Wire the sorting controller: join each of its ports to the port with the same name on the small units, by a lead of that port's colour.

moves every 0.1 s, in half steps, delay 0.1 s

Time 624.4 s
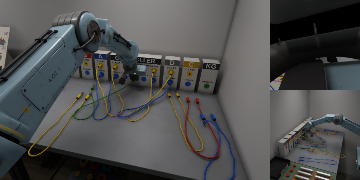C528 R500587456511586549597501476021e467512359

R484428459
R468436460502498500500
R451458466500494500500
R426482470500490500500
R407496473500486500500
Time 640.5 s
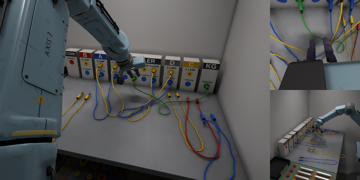C528 R498573428530583546595473486021e462488339

R397512512500496510500
R395512511502496511500
R395512510503496509500
R395514510501496508500
R393514511501496508500
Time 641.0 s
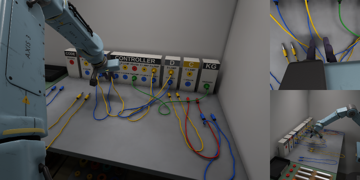C528 R469577430521585548598482490021e450490338

R393514511503494509500
R395512510503494509500
R395512510501496508500
R393512509501496508500
R395514510503496509500
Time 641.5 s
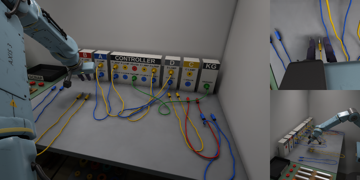C528 R437581433511586550599490494021e435496337

R395514510502496511500e452532498
R397512510501496508500e456534499
R403510509501494508500e463534502
R420510507501496506500e469530501
R438508506501498504500
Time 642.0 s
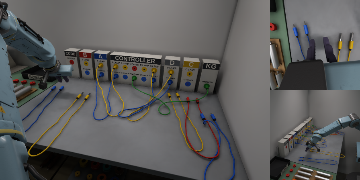C528 R413584435503586551600498498021e425504336

R457504503501498504500
R482502501
hold
R500500500
hold
R501506504
R502518512
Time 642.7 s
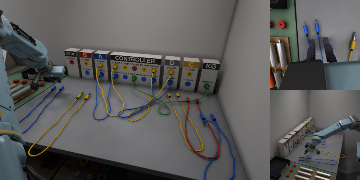C528 R405585435501586551600500499021e422507337

R500532522500502502500
R501544531498504502500
R503548535498504502500
R501540529
R501530518502502500500
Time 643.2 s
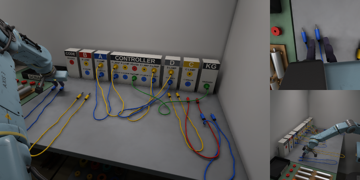C528 R405594441501586550600501496021e422518343

R500522514
R498518510500500500500
hold
hold
R500504500500500500479
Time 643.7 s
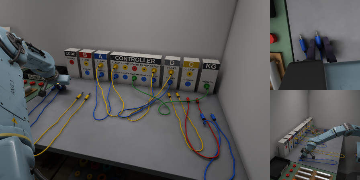C528 R405599445501586551600501496021e423525346

hold
hold
hold
hold
hold
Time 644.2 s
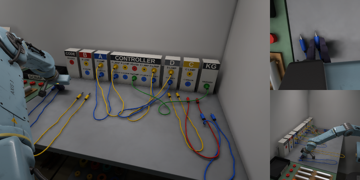C528 R405599445501586551600501496012e423524346

hold
hold
R499486492
R499466480
R499438465
R501422458
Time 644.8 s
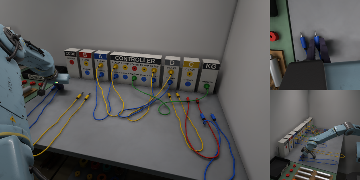C528 R405596443501586551600501496011e423520344

R514422462
R532436475500502500500
R559458495500506500500
R580472509500508500500
R589480516500506500500
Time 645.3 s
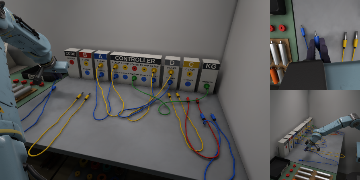C528 R412578435502586551600501494011e426502336

R588482518500506500500
R588482518500506500500
R588482518500506500500
R588482518500508500500
R589482516500508500500
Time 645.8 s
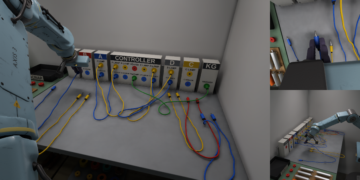C528 R439572441505586551599501487011e441497340

R587482516500506500500
R586480518500506500500
R586482518500506500500
R588482518500506500500
R586482518500508500500
